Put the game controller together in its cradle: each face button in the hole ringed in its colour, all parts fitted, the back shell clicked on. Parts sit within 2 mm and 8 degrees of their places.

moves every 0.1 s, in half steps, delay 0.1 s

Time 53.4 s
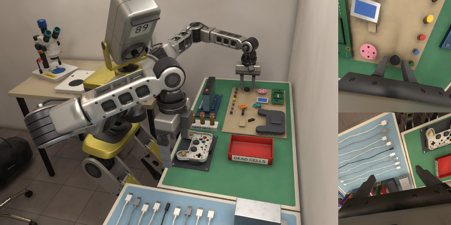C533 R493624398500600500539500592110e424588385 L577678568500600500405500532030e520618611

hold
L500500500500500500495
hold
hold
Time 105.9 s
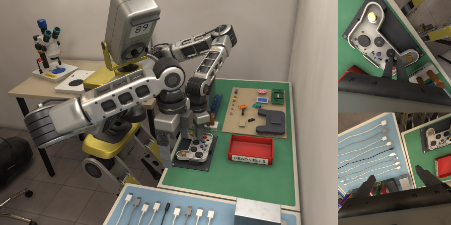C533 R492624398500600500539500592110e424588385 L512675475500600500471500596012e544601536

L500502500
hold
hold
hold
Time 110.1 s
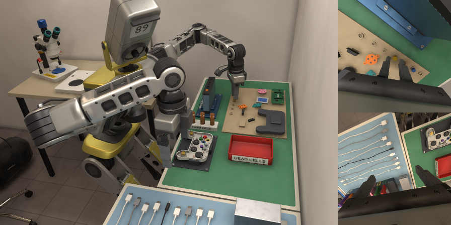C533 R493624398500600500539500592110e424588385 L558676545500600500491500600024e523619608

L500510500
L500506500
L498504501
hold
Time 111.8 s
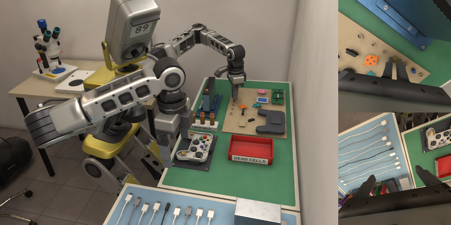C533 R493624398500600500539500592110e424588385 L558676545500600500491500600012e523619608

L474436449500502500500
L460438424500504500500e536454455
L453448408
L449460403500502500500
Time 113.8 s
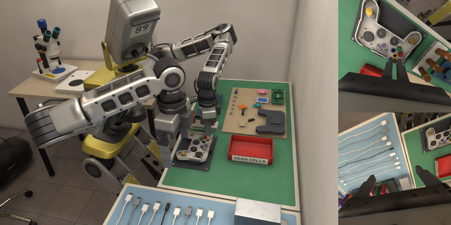C533 R493624398500600500539500592110e424588385 L520669473500600500499500600012e545601540

hold
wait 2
L500506500
L500514500
L501520502
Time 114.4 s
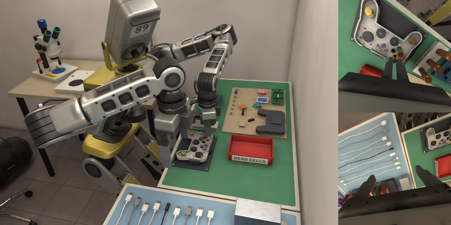C533 R493624398500600500539500592110e424588385 L520671473499600500499500600012e545601540

L501520502
L500516500
L499512498
L500508500
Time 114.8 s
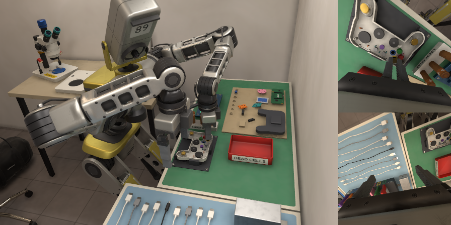C533 R493624398500600500539500592110e424588385 L520674473499600500499500600012e545603539

L500504500
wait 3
L500502500
L501502502
hold
hold
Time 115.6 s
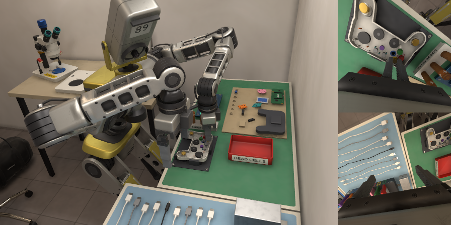C533 R492624398500600500539500592110e424588385 L520675473499600499499501600012e546604539

L502500501
L502500501502500499500
L502500499
hold
L502500499499500498510
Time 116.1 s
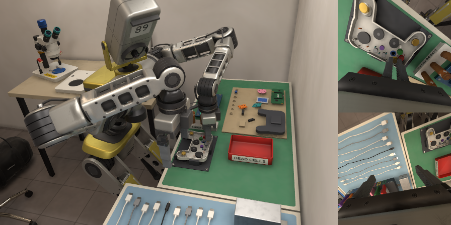C533 R492624398500600500539500592110e424588385 L520675473499600500499500600012e546604539

hold
L501500502500500500500
hold
hold
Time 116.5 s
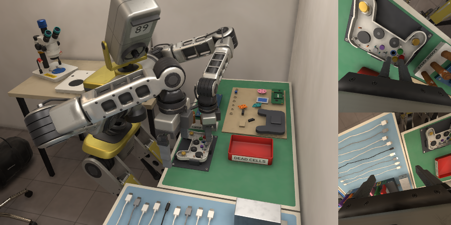C533 R493624398500600500539500592110e424588385 L520675473500600500499500600022e546604539

hold
hold
L500500500500500500494
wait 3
L500494500
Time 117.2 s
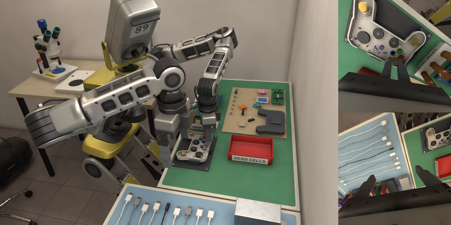C533 R493624398500600500539500592110e424588385 L520675473500600500499500600016e546604539

L500484500
L502468501
L505456509500498500500
L514446531500494500500
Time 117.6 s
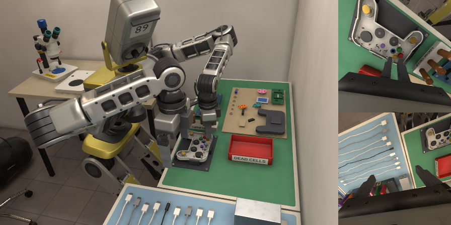C533 R493624398500600500539500592110e424588385 L520669474500600500499500600016e545601541

L525442555500488500507e495468571
L540450584500482500500e493476599
L551462604500480500500e490494618
L554476615500478500500e483508629
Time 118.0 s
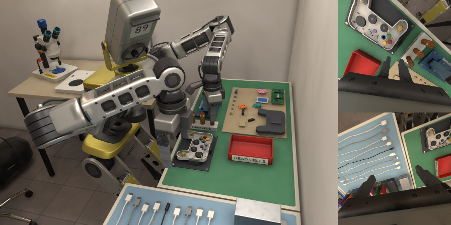C533 R493624398500600500539500592110e424588385 L528659490500600499487501599023e544597561

L555488617502476499500e474518627
L557496616502476501500e466528621
L557502616502476501500e458536615
L557510618502476499500e450542610
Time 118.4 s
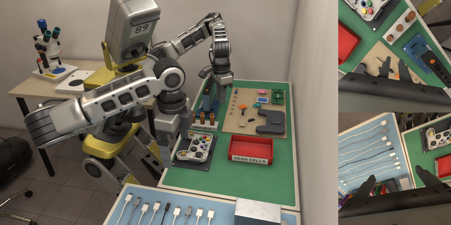C533 R493624398500600500539500592110e424588385 L539657512499600499472501596023e539600581

L557514618502478499500e445546599
L557520618502478499500e442548585
L557524616502476499500
L556530615502476499500
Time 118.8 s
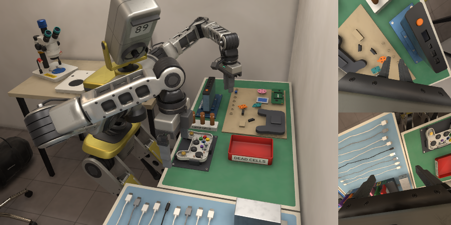C533 R493624398500600500539500592110e424588385 L550660537500600499456501590023e528610603

L555536611502478499500
L546540595502482499500
L535542573502486499500
L522540545502490499500
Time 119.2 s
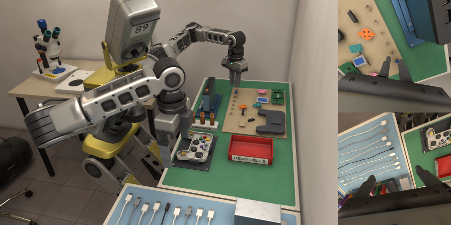C533 R493624398500600500539500592110e424588385 L561667558500600499444501583023e516619614

L514534525502494499500
L507524510
L503514503
L500506500
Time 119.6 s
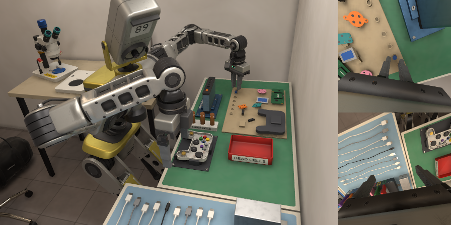C533 R493624398500600500539500592110e424588385 L563674563500600500441500580023e514622615

L500502500
hold
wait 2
L500504500
L499510498
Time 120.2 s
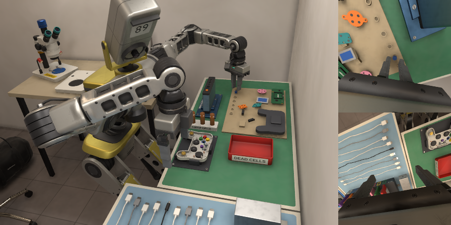C533 R493624398500600500539500592110e424588385 L563674563500600500441500580023e514622615

L498514499
L498516501
L500514500
L500510500
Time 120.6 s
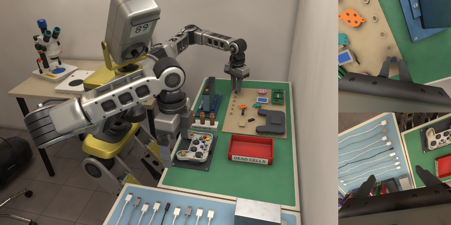C533 R493624398500600500539500592110e424588385 L563677563500600500441500580023e514622615

hold
L500502500
L500502500500500500490
hold
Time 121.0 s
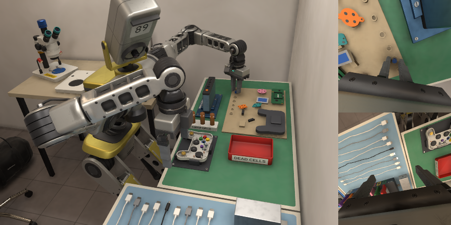C533 R493624398500600500539500592110e424588385 L563678563500600500441500580023e514622615

hold
hold
L500500500500500500495
hold
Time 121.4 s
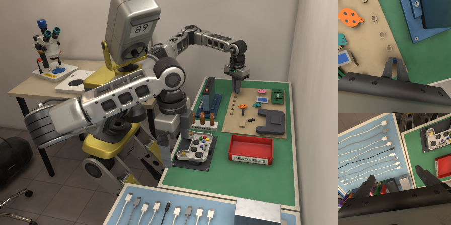C533 R493624398500600500539500592110e424588385 L563678563500600500441500580012e514622615

hold
hold
L500486500
L499470496
L494450487500498500500
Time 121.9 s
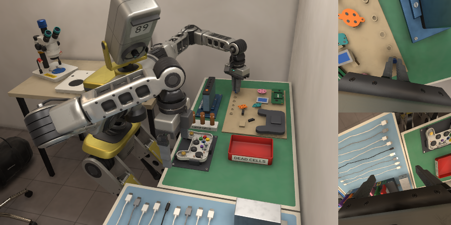C533 R493624398500600500539500592110e424588385 L563675563500600500440500580012e514622615

L487436472500496500500
L472428444500492500500
L458430417500488500500e537458470
L448440399500484500500
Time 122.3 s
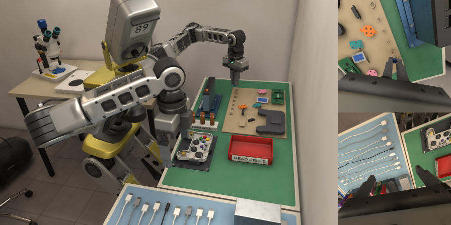C533 R493624398500600500539500592110e424588385 L559663554500600500437500578012e517620613

L444452394500482500500
L443466388499482502500
L442476386499482502500
L441482384498482501500e551442413
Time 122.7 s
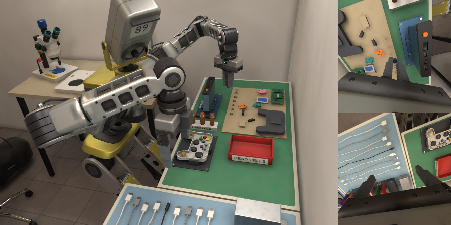C533 R493624398500600500539500592110e424588385 L545653528500600501426500568012e530606598

L441488382498482501500e545440402
L441494382498482501500e540446391
L441502382498482501500e534456385
L441510382498482501500e526464375
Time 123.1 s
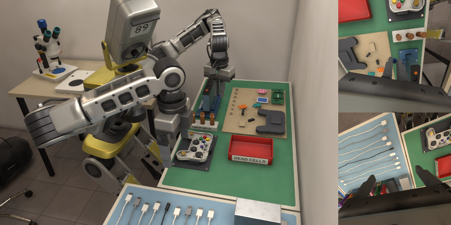C533 R493624398500600500539500592110e424588385 L534651507500600501419500559012e537596582

L441518382498482501500e517472371
L443530384498484501500e508484370
L446542391498484501500e501498374
L457552413496486501500e500510398
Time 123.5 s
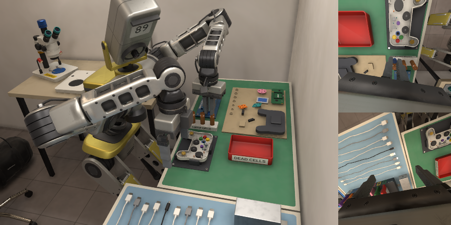C533 R493624398500600500539500592110e424588385 L521656483500600501413500549012e541590554

L470556438496490501500e500518427
L485552465
L495542483
L500528494
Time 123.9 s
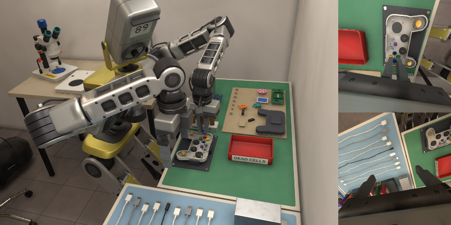C533 R493624398500600500539500592110e424588385 L516667472500600500410500543012e541592537

L499516498
hold
hold
hold
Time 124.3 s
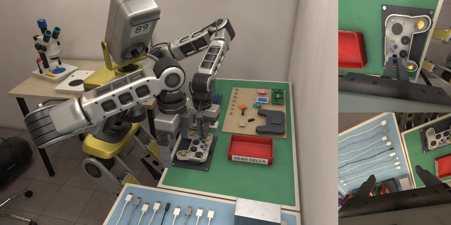C533 R493624398500600500539500592110e424588385 L515670471500600500410500543012e541594536

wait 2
L502508501
L502514501
L501518502
L498520501
L498518501
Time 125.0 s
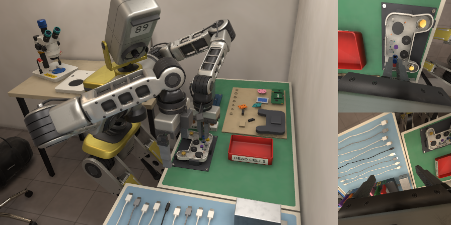C533 R493624398500600500539500592110e424588385 L516672471500600500410500543012e542596535

L500514500
L500508500
hold
hold
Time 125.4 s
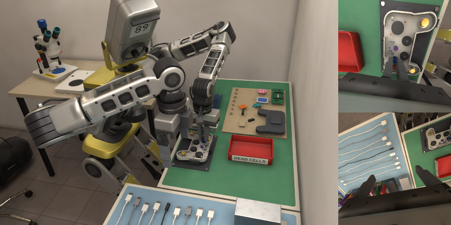C533 R492624398500600500539500592110e424588385 L516675471500600500410500543012e542597535

hold
L500502500
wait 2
L501500502
L501500504
L503500503
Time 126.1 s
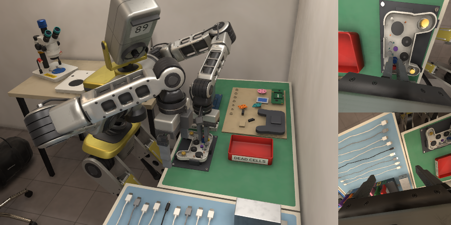C533 R493624398500600500539500592110e424588385 L515675471500600499410500543012e542597534

hold
L504502501
L504502499
L501502498
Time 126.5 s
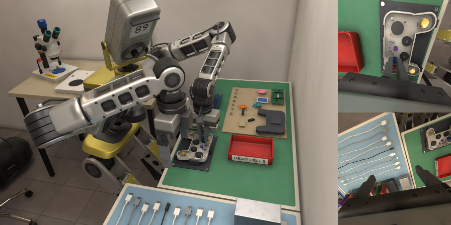C533 R492624398500600500539500592110e424588385 L516675471499600499410500543012e542597535

L499502498
L498500501
L499500502
L501500504
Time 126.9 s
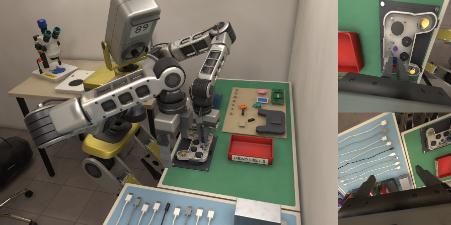C533 R493624398500600500539500592110e424588385 L515675471500600500410500543012e542597534

L502500506
L504500505
L505500503
L504502501
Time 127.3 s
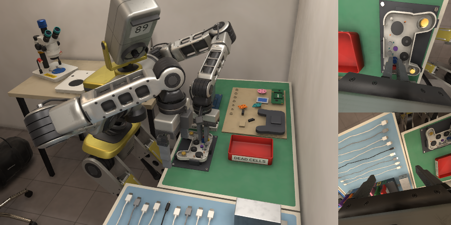C533 R492624398500600500539500592110e424588385 L515675471499600499410500543012e542597535

L502502499
hold
hold
hold
L500500500500500500510
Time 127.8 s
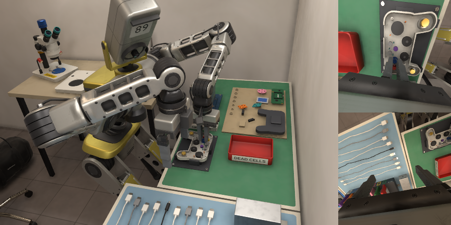C533 R492624398500600500539500592110e424588385 L516675471499600500410500543012e542597535

hold
L500500500500500500504
hold
L500500500
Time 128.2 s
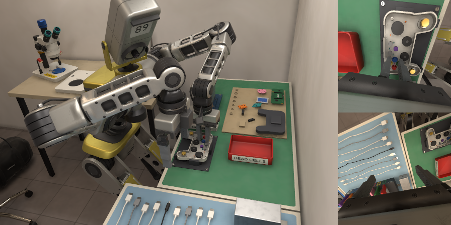C533 R493624398500600500539500592110e424588385 L516675471499600500410500543016e542597535

hold
L500498500
L500490500
L503478503500498500500
L509466508500494500500
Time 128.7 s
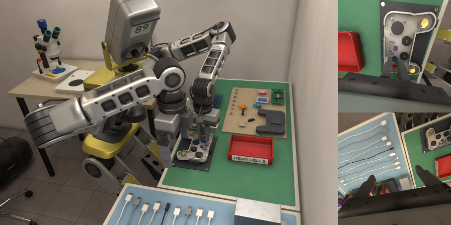C533 R493624398500600500539500592110e424588385 L516674471499600500410500543016e542597535

L523458520496484501500
L546458540492470500500
L566462559488456502518e501484606
L583466573485446500500e494490623
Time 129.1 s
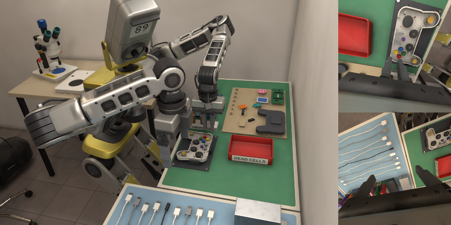C533 R493624398500600500539500592110e424588385 L523665478500600495404501528016e543594544

L591472579484440496500e487502629
L597478583484440495500e479512624
L597484585485440492500e472516613
L599490585486438490500e468522600
